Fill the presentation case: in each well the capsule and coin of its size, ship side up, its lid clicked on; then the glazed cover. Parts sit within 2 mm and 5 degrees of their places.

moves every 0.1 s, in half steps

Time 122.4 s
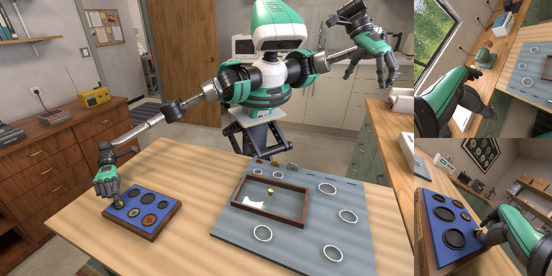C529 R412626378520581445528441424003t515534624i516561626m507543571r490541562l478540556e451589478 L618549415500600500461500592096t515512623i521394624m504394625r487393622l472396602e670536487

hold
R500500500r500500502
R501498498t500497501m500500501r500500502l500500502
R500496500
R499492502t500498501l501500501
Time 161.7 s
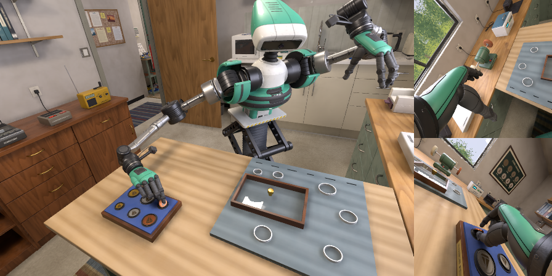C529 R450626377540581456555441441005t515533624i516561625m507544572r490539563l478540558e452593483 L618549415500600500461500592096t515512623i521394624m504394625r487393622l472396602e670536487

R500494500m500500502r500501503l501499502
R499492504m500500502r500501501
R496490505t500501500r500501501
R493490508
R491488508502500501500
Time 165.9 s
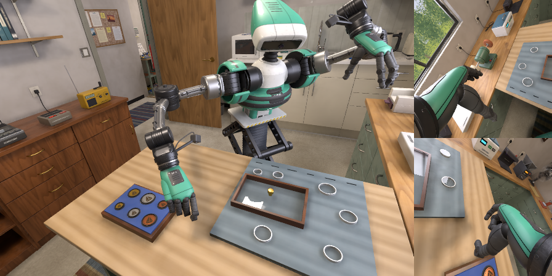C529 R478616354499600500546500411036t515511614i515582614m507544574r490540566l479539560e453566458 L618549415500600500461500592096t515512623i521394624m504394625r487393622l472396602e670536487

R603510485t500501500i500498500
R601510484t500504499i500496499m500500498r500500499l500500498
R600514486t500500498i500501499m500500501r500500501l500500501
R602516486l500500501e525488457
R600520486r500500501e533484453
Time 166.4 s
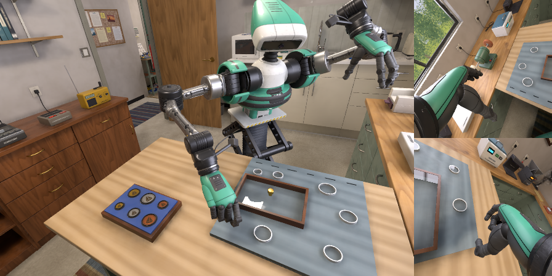C529 R505619350499600500546501411034t515513612i515581612m507543574r490540566l478539560e459564447 L618549415500600500461500592096t515512623i521394624m504394625r487393622l472396602e670536487

R598520485499498498500e537484453
R588526486
R574528489
R552532493
R532530497
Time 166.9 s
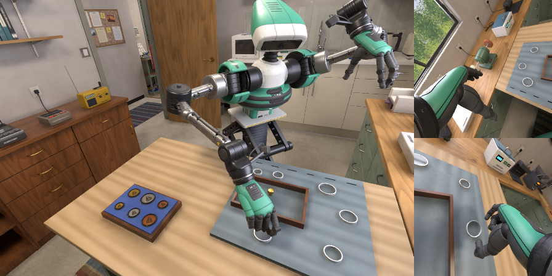C529 R527625346500600500547500412035t515512611i515582612m507543575r490540566l478539560e468561437 L618549415500600500461500592096t515512623i521394624m504394625r487393622l472396602e670536487

R515520500
R504508499
R500502500500500500500
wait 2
R498502499
hold
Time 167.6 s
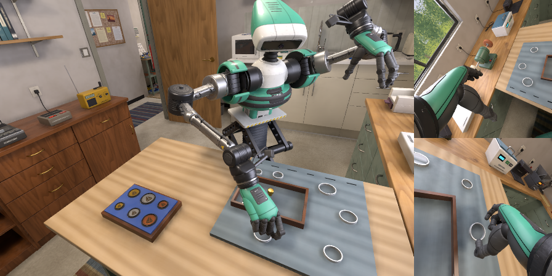C529 R529627346500600500547500412035t515512611i515582612m507543575r490540566l478539560e470562435 L618549415500600500461500592096t515512623i521394624m504394625r487393622l472396602e670536487

hold
hold
R500522500
R501540498
R499542498
R501530498
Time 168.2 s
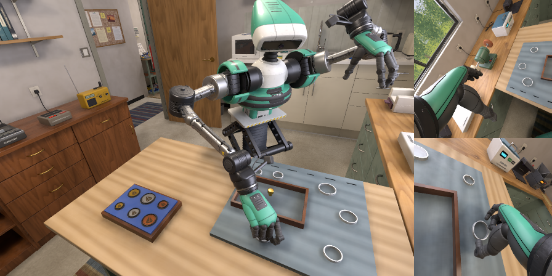C529 R528633346500600500547500412035t515512611i515582612m507543575r490540566l478539560e471563434 L618549415500600500461500592096t515512623i521394624m504394625r487393622l472396602e670536487

R500516500
hold
hold
Ri500500501
Rt501503496i501497496
R499502502t501505495i501495495
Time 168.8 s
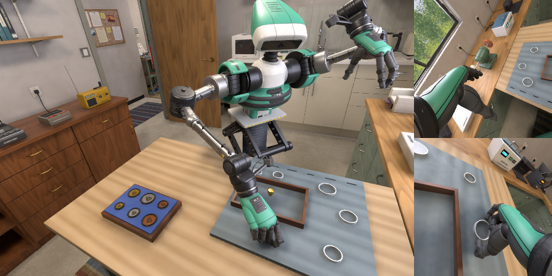C529 R528635346500600500547500412034t515513610i516581612m507543575r490540566l478539560e471564434 L618549415500600500461500592096t515512623i521394624m504394625r487393622l472396602e670536487

R499500502i501495496
Rt500505498i500496499
R500502500t500501500i500498500m500500499
Rt500503500i500496499m500500497r500500498l501500498
Rt500505500i501493499r500500497
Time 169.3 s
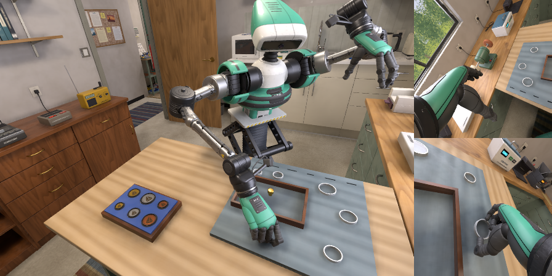C529 R528635346500600500547500412029t516517607i516578608m507543573r490540566l478539559e471564434 L618549415500600500461500592096t515512623i521394624m504394625r487393622l472396602e670536487

Rm500500497r500500497l501501497
R500498500t500507498i501493498m500500497r500500497
R496478501t501506498i501495498m500500497r500500497l500500498
R485458502m500500497r500500497l500500498
R452460509t500504499m500500497r500501498l500500498
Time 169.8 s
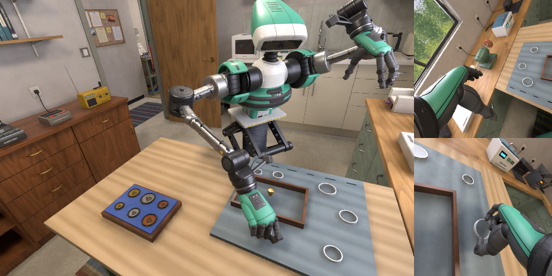C529 R527631346500600500547500412027t517518607i516577608m507543569r490540561l479540555e469563436 L618549415500600500461500592096t515512623i521394624m504394625r487393622l472396602e670536487

R416472515
R396484519
R390492519
R390496519
R390498519t500506499i501494499m500501499r500501499l500501499
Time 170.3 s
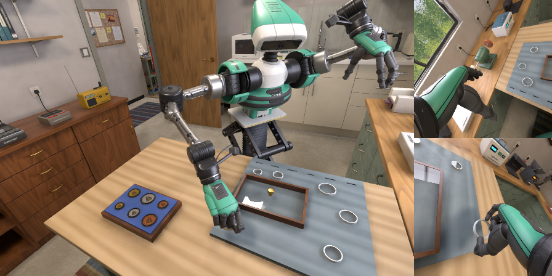C529 R501626351500600500547499412028t516517607i516577608m507543567r490541560l479540554e458565449 L618549415500600500461500592096t515512623i521394624m504394625r487393622l472396602e670536487

R390498519
R390500519t500507498i501493498m500501498r500501498l500501498
R390502519
R390504518m500501498r500501498l500501498
R390504518501502502500e491508524
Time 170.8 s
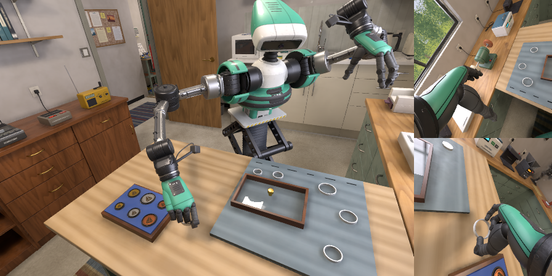C529 R472625356501600500547499412028t517518607i517577608m507545564r490542557l478541552e453567459 L618549415500600500461500592096t515512623i521394624m504394625r487393622l472396602e670536487

R390506518e495510517
R399508518e499506510
R410506515e501500504
R430508512e503500497
R449512510
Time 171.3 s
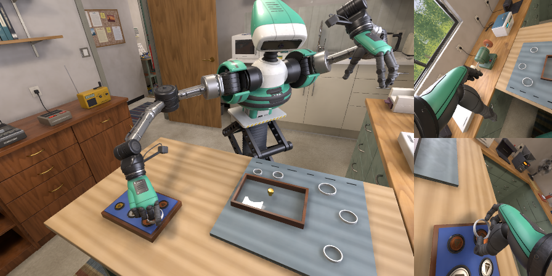C529 R447627361500600500547500411028t517518607i516577608m507545563r490543557l478542551e452568461 L618549415500600500461500592096t515512623i521394624m504394625r487393622l472396602e670536487

R474508505
hold
hold
hold
hold
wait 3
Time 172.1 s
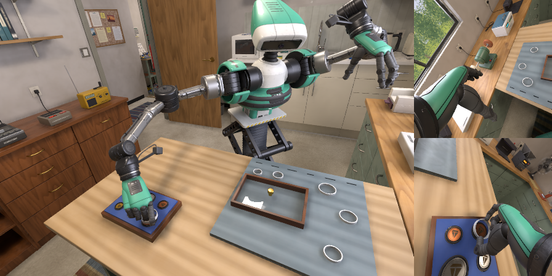C529 R443628361500600500547500411028t517518607i516577608m507545563r490543557l478542551e452568461 L618549415500600500461500592096t515512623i521394624m504394625r487393622l472396602e670536487

hold
R496510499502500507500
R495516496505500512500
R497518497505500510500
R500514500
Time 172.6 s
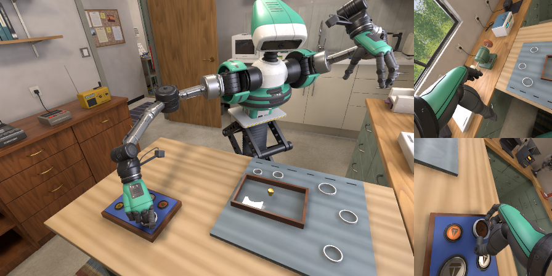C529 R442630361494600503546506412028t517518607i516577608m507545563r490543557l478542551e453568459 L618549415500600500461500592096t515512623i521394624m504394625r487393622l472396602e670536487

R499514502
R499516502
R500518500
R500520500
hold
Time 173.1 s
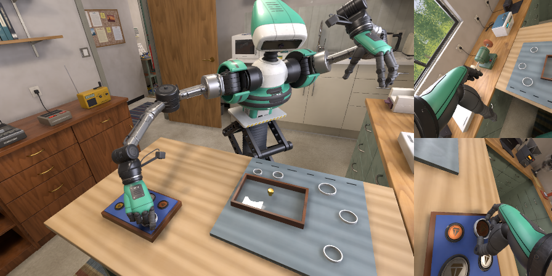C529 R442631361494600503546505411028t516518606i516578607m507545563r490543557l478542551e453568459 L618549415500600500462500592096t515512623i521394624m504394625r487393622l472396602e670536487

hold
R498508499
R498500499
R499494498
R500492500
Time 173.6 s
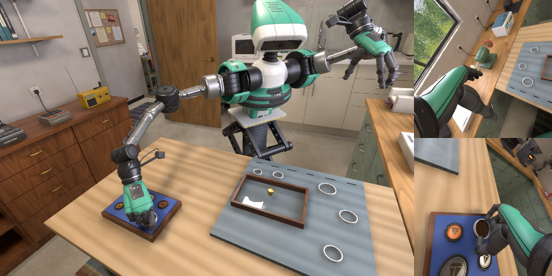C529 R442631361494600503546506412028t517518607i517577607m507545563r490543557l478542551e453568459 L618549414500600500461500592096t515512623i521394624m504394625r487393622l472396602e670536487

hold
hold
hold
hold
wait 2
R500506500t499505499i501494499m500500499r500500499
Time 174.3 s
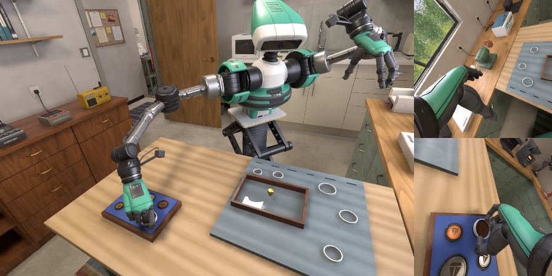C529 R442630361494600503546506412028t517518607i516577607m507545563r490543557l478542551e453568459 L618549415500600500461500592096t515512623i521394624m504394625r487393622l472396602e670536487

R500510500t500502500i500498500m500500499
R500506500t500499500i500501500m500500501r500500501
R500496500t500499500m500500501r500500501
R500476500t500498501i500502502
R503458503500498500500t499496503i499503504
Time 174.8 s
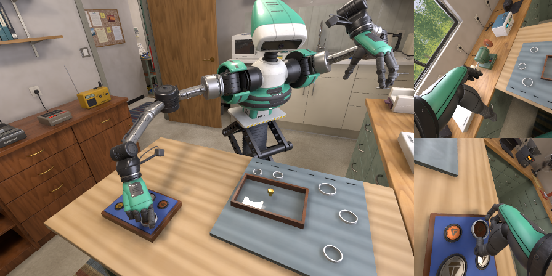C529 R442627361494600503546506412031t516516608i516579609m507545564r490543557l478542551e452568459 L618549415500600500461500592096t515512623i521394624m504394625r487393622l472396602e670536487

R529456515500492500500t499496504i499503505m500499505r500500503l500500503
R556468529500486500500t499497503i499502503m500500506r499500504l501498505
R575482543501480498500m500500506r500499503l501497504
R587494551501476496500m500499505r500499502l501498504e488518549
R593502551501474496500m500499504r500498504l500499504
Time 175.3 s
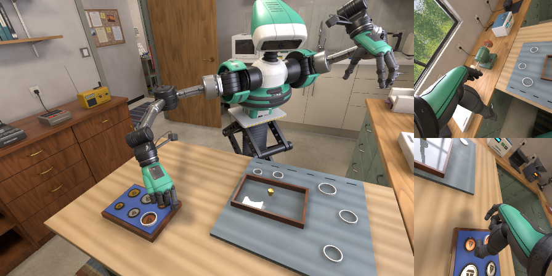C529 R460621371494600502560505420036t515512612i515582613m507544572r490541562l479539557e449570469 L618549415500600500461500592096t515512623i521394624m504394625r487393622l472396602e670536487

R593504551501474496500l500500503
R593504553501474496500m500500502r500499503
R595504553501474496500r500500502
R595504553501474496500e498510520
R595504553501476496500e497508516
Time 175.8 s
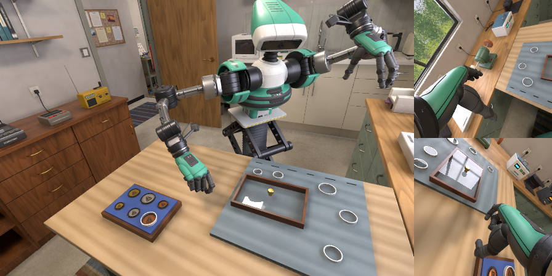C529 R485621384495600500577504436036t515512612i515582613m507544574r490540566l479539559e447572478 L618549415500600500461500592096t515512623i521394624m504394625r487393622l472396602e670536487

R593506551501476496500e499504510
R593508553501474496500e501504504
R593506553501474496500e500502500
R593506553501474496500e499496496
R593510553501474496500e501494488
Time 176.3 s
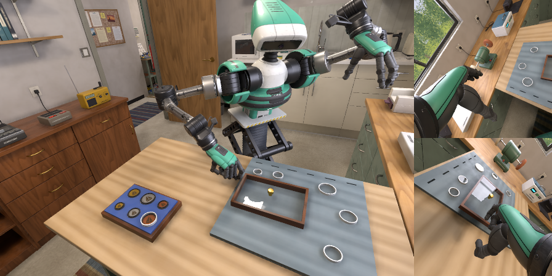C529 R509622397497600499590502456036t515512612i515582613m507544574r490540566l479539559e447572479 L618549415500600500461500592096t515512623i521394624m504394625r487393622l472396602e670536487

R593508551501476496500e504496480
R593510551501476496500e504494474
R590512550501476496500e508496467
R582514547501478496500
R572512540501480498500
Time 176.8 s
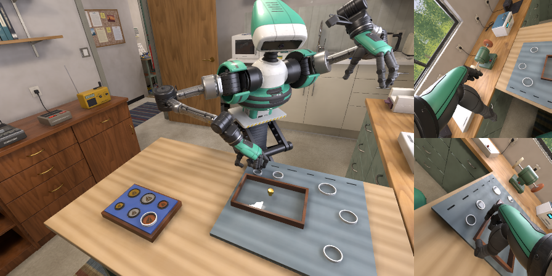C529 R533625410499600500597501476036t515512612i515582613m507544574r490540566l479539559e449571471 L618549415500600500461500592096t515512623i521394624m504394625r487393622l472396602e670536487

R553516532501484498500
R536516521501488498500
R520512510
R507508504
R501504502
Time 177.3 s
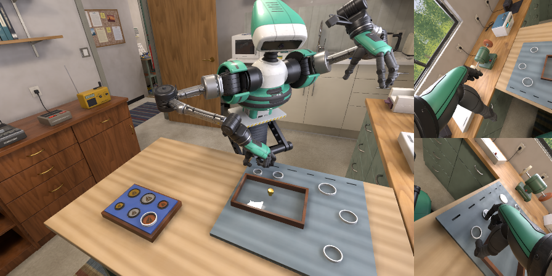C529 R540628414500600500599500483036t515512612i515582613m507544574r490540566l479539559e450569466 L618549415500600500461500592096t515512623i521394624m504394625r487393622l472396602e670536487

hold
hold
hold
R498522501
R497542503
R497542503
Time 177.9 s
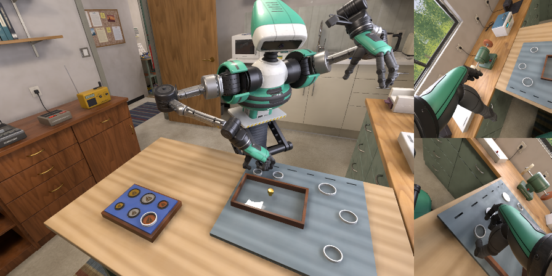C529 R540633414500600500599500483036t515512612i515582613m507544574r490540566l479539559e450569465 L618549415500600500461500592096t515512623i521394624m504394625r487393622l472396602e670536487

R497530503
R497518503
R499508502
hold
hold
R500502500500498500500t501503496i501497496
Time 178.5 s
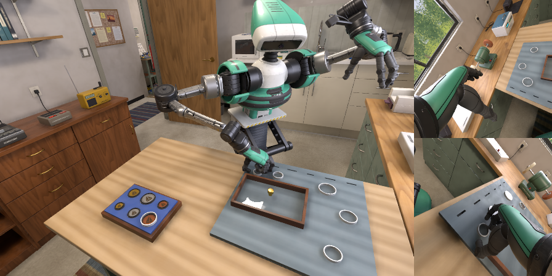C529 R539636414500600500599500483035t515512611i515582612m507544574r490540566l479539559e450569465 L618549415500600500461500592096t515512623i521394624m504394625r487393622l472396602e670536487

R501500498t501505495i501495495
hold
R501502498t501505498i501496498
R500504500t501505500i501495500
Rt501505500
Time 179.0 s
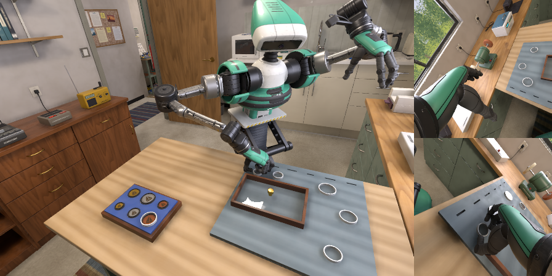C529 R539636414500600500599500484023t517520607i517574608m507544574r490540566l479539559e450569465 L618549415500600500461500592096t515512623i521394624m504394625r487393622l472396602e670536487

Ri500495500
Ri500495500
Rt500501500i500495500
Rt500501500i501495500
Rt500504500i500495500
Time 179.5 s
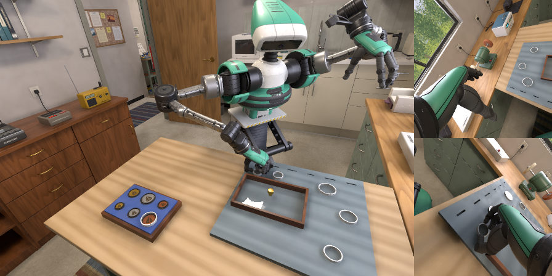C529 R539636414500600500599500484018t517522607i517567608m507544574r490540566l479539559e450569465 L618549415500600500461500592096t515512623i521394624m504394625r487393622l472396602e670536487

R500498500t500501499i500499499
R500478500t500504498i501497498m500500498r500500498l500500499
R498454499500502500500t500506498i501494497m500500497r500500497l501500497
R490432497500506500500m500500497r500500497
R477420493500512500500t500506498i501492497m500500497r500500497l501501497e492510533
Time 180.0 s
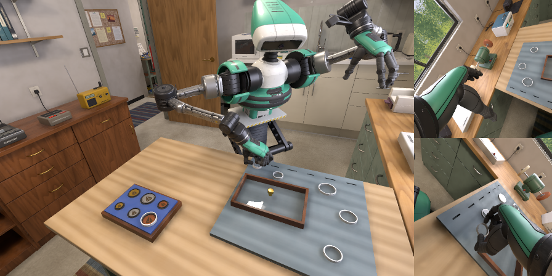C529 R539626414500600500598500482018t517523607i517568608m507544572r490540563l479539557e449569468 L618549415500600500461500592096t515512623i521394624m504394625r487393622l472396602e670536487

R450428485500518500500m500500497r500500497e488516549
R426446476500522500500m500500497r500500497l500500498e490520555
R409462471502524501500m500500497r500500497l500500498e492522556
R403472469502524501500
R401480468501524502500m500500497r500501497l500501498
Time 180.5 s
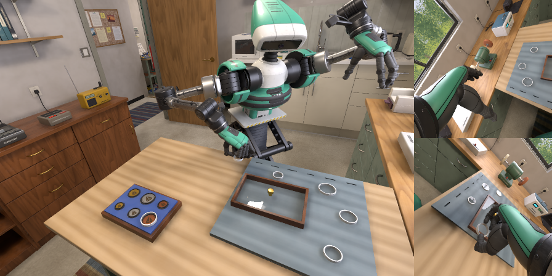C529 R519612408501600500593499463018t517523607i517568608m507544567r490540559l479540553e447574482 L618549415500600500461500592096t515512623i521394624m504394625r487393622l472396602e670536487

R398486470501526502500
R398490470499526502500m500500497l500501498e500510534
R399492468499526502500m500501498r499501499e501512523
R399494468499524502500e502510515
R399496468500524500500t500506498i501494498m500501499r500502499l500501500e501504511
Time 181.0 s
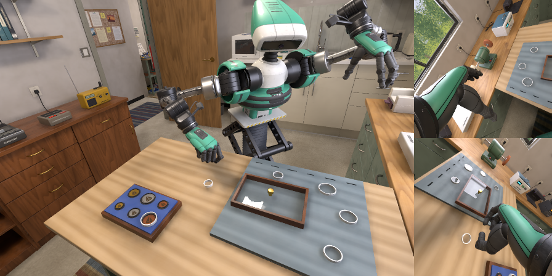C529 R492608400500600500582500442010t517528605i518561605m507545563r490542556l478541551e447577490 L618549415500600500461500592096t515512623i521394624m504394625r487393622l472396602e670536487

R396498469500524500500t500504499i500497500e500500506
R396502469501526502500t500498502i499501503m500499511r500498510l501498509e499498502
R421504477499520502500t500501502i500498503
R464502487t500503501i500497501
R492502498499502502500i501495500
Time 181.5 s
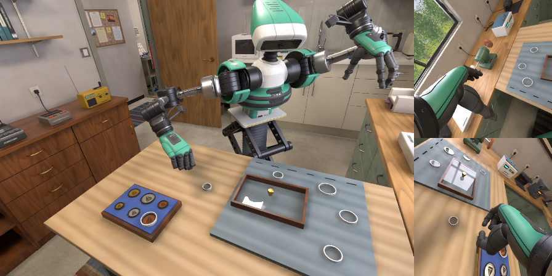C529 R471608394501600500570499429005t517531607i518558608m507544574r490540566l479539560e447577491 L618549415500600500461500592096t515512623i521394624m504394625r487393622l472396602e670536487

Rt501505500i501495500
R500502500500500500500t500504500i500495500
Rt500503500i500495500
R502502501t500499500i499504500
R511506505500504500500t500492502i498512500
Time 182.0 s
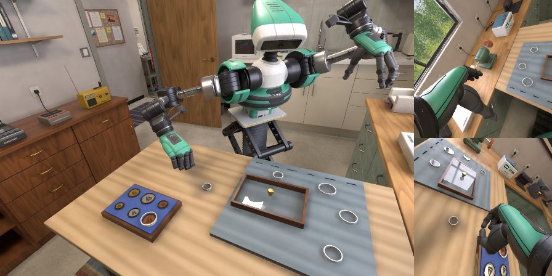C529 R471608394501600500570499429000t517536607i519555608m507544574r490540566l479539560e447577491 L618549415500600500461500592096t515512623i521394624m504394625r487393622l472396602e670536487

R522512511500510500500t500488501i498516500
R533522514500516500500t499485500i498517500
R542528519500520500500t498486503i498518504
R546536520500522500500t498489504
R546544520498524499500t498492503i499507503e504504530
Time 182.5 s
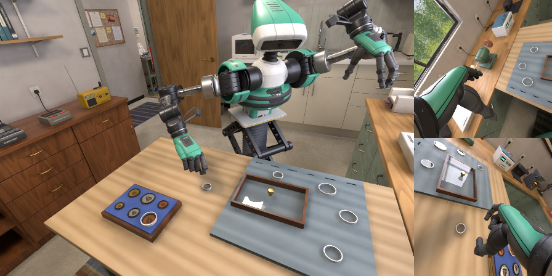C529 R480614398500600500559500419030t516517610i516580612m507544574r490540566l479539560e447576497 L618549415500600500461500592096t515512623i521394624m504394625r487393622l472396602e670536487

R542550519498526499500t499495502e504506528
R535552517500524500500
R526550512500522500500
R517548507500518500500
R509540505500514500500
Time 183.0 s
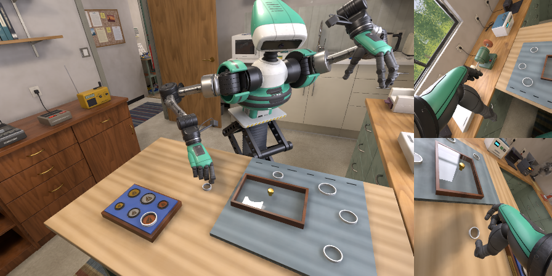C529 R488627401500600500540500408036t515512612i515582612m507544574r490540566l479539560e448576502 L618549415500600500461500592096t515512623i521394624m504394625r487393622l472396602e670536487

R504532501500512500500
R502520501
hold
hold
R500502500
R500502500500502500500
